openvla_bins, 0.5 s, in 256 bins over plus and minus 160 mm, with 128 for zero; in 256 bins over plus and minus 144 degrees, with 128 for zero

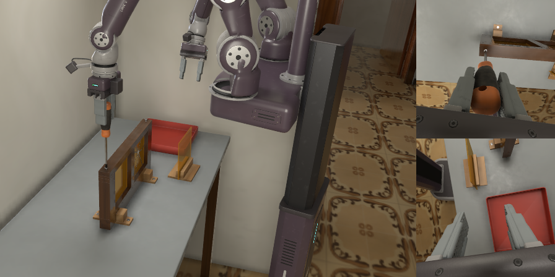R -68 -232 1863, -16 99 2, -98 -16 15, 54. L -279 -58 1339, -8 89 44, 30 -40 86, 33. Base. Camera 928, 8 -89 -44

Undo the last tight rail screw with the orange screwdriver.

128 128 128 128 128 128 148 128 124 126 127 143 135 0 128 128 128
